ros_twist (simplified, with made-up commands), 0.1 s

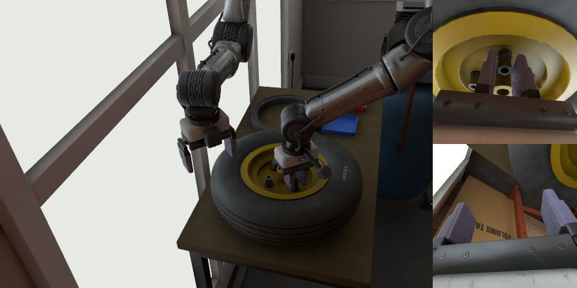R 523 -220 265, 0 0 -100, -70 71 0, 94. L 392 -49 116, 0 0 -100, 62 -79 0, 24. Camera 1198 94 837, -74 -32 -59, -33 94 -10

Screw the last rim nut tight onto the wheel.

right_twist: {linear: {x: 0.000, y: 0.000, z: 0.000}, angular: {x: 0.00, y: 0.00, z: 0.00}}
right_gripper: {position: 0.094}
left_twist: {linear: {x: -0.011, y: -0.002, z: -0.004}, angular: {x: 0.01, y: 0.00, z: 2.25}}
left_gripper: {position: 0.024}
